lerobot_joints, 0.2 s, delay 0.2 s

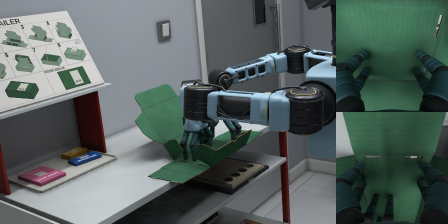R joints 97 25 -99 86 -86 83 60, 517 -81 877, 5 0 -100, -100 -1 -5, 95, tips 19 -56 131, 19 55 131, -19 57 131, -19 -58 131. L joints 94 14 -98 69 -84 84 146, 540 43 866, 0 0 -100, -1 100 0, 81, tips 19 48 131, 19 -49 131, -19 -49 131, -19 48 131. Torso joints 611. Base. Camera -377 1260 1412, 63 -74 -25, -78 -62 -11
{"right_j1.pos": 96.7, "right_j2.pos": 25.3, "right_j3.pos": -99.2, "right_j4.pos": 85.8, "right_j5.pos": -86.2, "right_j6.pos": 82.9, "right_j7.pos": 59.6, "right_grip.pos": 85, "right_thumb_x.pos": 18.5, "right_thumb_y.pos": -55.6, "right_thumb_z.pos": 131.4, "right_index_x.pos": 18.6, "right_index_y.pos": 55.4, "right_index_z.pos": 131.3, "right_middle_x.pos": -18.6, "right_middle_y.pos": 56.9, "right_middle_z.pos": 130.9, "right_ring_x.pos": -18.6, "right_ring_y.pos": -58.2, "right_ring_z.pos": 130.6, "left_j1.pos": 93.9, "left_j2.pos": 13.8, "left_j3.pos": -98.4, "left_j4.pos": 69.3, "left_j5.pos": -83.8, "left_j6.pos": 84.4, "left_j7.pos": 145.5, "left_grip.pos": 72, "left_thumb_x.pos": 18.6, "left_thumb_y.pos": 48.4, "left_thumb_z.pos": 131.0, "left_index_x.pos": 18.6, "left_index_y.pos": -48.6, "left_index_z.pos": 131.1, "left_middle_x.pos": -18.6, "left_middle_y.pos": -49.0, "left_middle_z.pos": 131.0, "left_ring_x.pos": -18.6, "left_ring_y.pos": 48.3, "left_ring_z.pos": 131.0, "t1.pos": 611.2, "forward.pos": 0.0, "left.pos": 0.0, "turn_left.pos": 0.0}

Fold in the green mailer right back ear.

{"right_j1.pos": 98.5, "right_j2.pos": 36.7, "right_j3.pos": -98.7, "right_j4.pos": 90.5, "right_j5.pos": -85.0, "right_j6.pos": 85.4, "right_j7.pos": 52.8, "right_grip.pos": 65, "right_thumb_x.pos": 18.5, "right_thumb_y.pos": -43.7, "right_thumb_z.pos": 130.4, "right_index_x.pos": 18.6, "right_index_y.pos": 43.7, "right_index_z.pos": 130.3, "right_middle_x.pos": -18.6, "right_middle_y.pos": 42.9, "right_middle_z.pos": 129.9, "right_ring_x.pos": -18.6, "right_ring_y.pos": -43.2, "right_ring_z.pos": 129.6, "left_j1.pos": 92.9, "left_j2.pos": 13.6, "left_j3.pos": -99.0, "left_j4.pos": 69.0, "left_j5.pos": -84.3, "left_j6.pos": 83.5, "left_j7.pos": 145.4, "left_grip.pos": 76, "left_thumb_x.pos": 19.4, "left_thumb_y.pos": 47.9, "left_thumb_z.pos": 131.7, "left_index_x.pos": 18.6, "left_index_y.pos": -53.2, "left_index_z.pos": 131.1, "left_middle_x.pos": -18.6, "left_middle_y.pos": -50.3, "left_middle_z.pos": 131.4, "left_ring_x.pos": -18.6, "left_ring_y.pos": 47.9, "left_ring_z.pos": 131.8, "t1.pos": 610.3, "forward.pos": 0.0, "left.pos": 0.1, "turn_left.pos": 0.0}
